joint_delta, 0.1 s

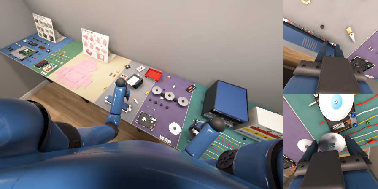R joints 38 -14 125 0 -111 -7, 285 -377 72, 0 -1 -100, -52 -85 1, 93. L joints -1 10 100 0 -110 0, 492 212 74, 0 0 -100, -2 -100 0, 29. Torso joints 730. Base. Camera 98 10 821, 52 7 -85, 14 -99 0

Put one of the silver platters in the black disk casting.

R387475520504502617491 B500500500
